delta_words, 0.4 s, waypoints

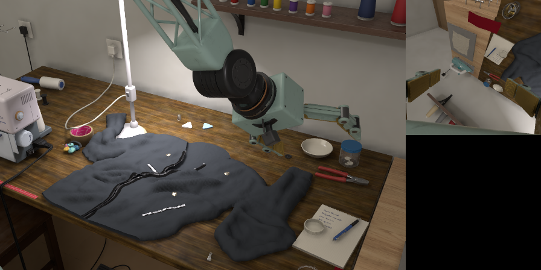R 252 578 880, 65 67 36, -76 50 42, 176. Camera 1736, -1 53 85, 100 1 0

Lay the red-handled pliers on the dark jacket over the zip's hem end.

R right 30 down 37 away 93 tipnear 21 ccw 16 tipright 1 open 1
